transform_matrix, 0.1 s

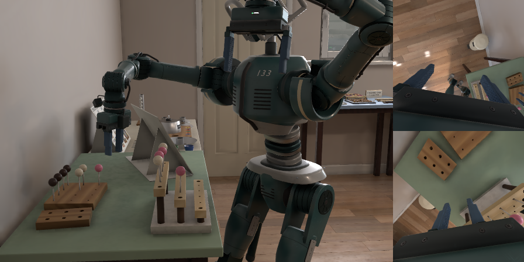R 528 -178 238, 4 -8 -100, -91 -42 0, 40. L 451 352 508, 20 8 -98, 42 -91 1, 110. Base. Camera 1102 1010 567, -59 -78 -21, -80 60 -2
right matrix: 0.419 -0.907 0.042 0.528 -0.904 -0.421 -0.080 -0.178 0.091 -0.005 -0.996 0.238; gripper: 0.040
left matrix: 0.885 0.422 0.197 0.451 0.414 -0.906 0.082 0.352 0.213 0.009 -0.977 0.508; gripper: 0.110
base: 0.000 0.000 0.000

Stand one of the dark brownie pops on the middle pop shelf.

right matrix: 0.479 -0.875 0.067 0.559 -0.868 -0.483 -0.116 -0.222 0.134 -0.002 -0.991 0.219
left matrix: 0.885 0.422 0.197 0.451 0.414 -0.906 0.083 0.352 0.213 0.008 -0.977 0.508
